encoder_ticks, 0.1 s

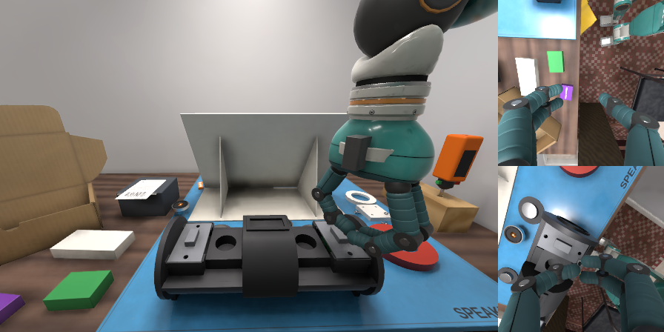R joints 106 65 -104 126 -86 64 54, 351 -175 928, -1 -1 -100, -92 -40 1, 0, tips 0 -9 129, 12 8 130, -12 5 129. L joints 84 82 -71 126 -83 84 -127, 359 260 985, 0 0 -100, -99 15 0, 53, tips 0 36 146, 12 -35 146, -12 -34 147. Torso joints 485. Base. Head -9 19. Camera 200 -15 1084, 93 -15 -32, -16 -99 0
3253,2789,864,3480,1075,2781,2665,0,0,-9,129,12,8,130,-12,5,129,3000,2982,1238,3478,1109,3002,606,53,0,36,146,12,-35,146,-12,-34,147,485,0,0,2048,1941,2262

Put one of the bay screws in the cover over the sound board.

3257,2789,859,3478,1077,2778,2664,0,0,-8,127,12,5,129,-12,6,129,3000,2981,1238,3478,1109,3002,606,53,0,35,146,12,-34,146,-12,-34,147,485,0,0,2048,1941,2262
